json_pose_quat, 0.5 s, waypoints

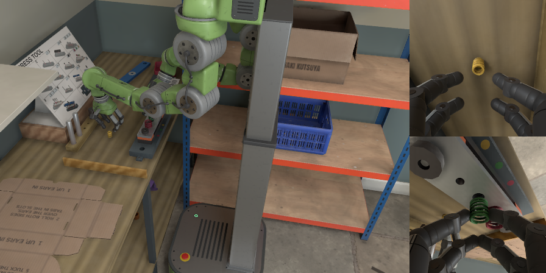R 345 -74 110, 33 46 -83, -81 59 0, 19, tips 18 -15 146, 18 20 146, -18 6 146, -18 -6 146. L 500 -38 52, -4 -19 -98, 98 -20 0, 34, tips 18 25 146, 18 -26 146, -18 -25 147, -18 25 147. Base. Camera -97 1131 985, 13 -78 -62, -98 -19 3
{"right": {"position": [0.345, -0.074, 0.110], "rotation": [0.262, -0.434, 0.851, 0.134], "gripper": 0.019, "thumb": [0.018, -0.015, 0.146], "index": [0.018, 0.020, 0.146], "middle": [-0.018, 0.006, 0.146], "ring": [-0.018, -0.006, 0.146]}, "left": {"position": [0.500, -0.038, 0.052], "rotation": [0.062, 0.770, 0.630, -0.079], "gripper": 0.034, "thumb": [0.018, 0.025, 0.146], "index": [0.018, -0.026, 0.146], "middle": [-0.018, -0.025, 0.147], "ring": [-0.018, 0.025, 0.147]}, "base": [0.000, 0.000, 0.000]}

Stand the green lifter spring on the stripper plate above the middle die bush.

{"right": {"position": [0.345, -0.075, 0.101], "rotation": [0.265, -0.433, 0.851, 0.138], "gripper": 0.004, "thumb": [0.018, -0.006, 0.143], "index": [0.018, 0.006, 0.142], "middle": [-0.018, -0.005, 0.140], "ring": [-0.018, 0.005, 0.140]}, "left": {"gripper": 0.035, "thumb": [0.018, 0.025, 0.147], "index": [0.018, -0.025, 0.147], "middle": [-0.018, -0.026, 0.147], "ring": [-0.018, 0.026, 0.147]}}
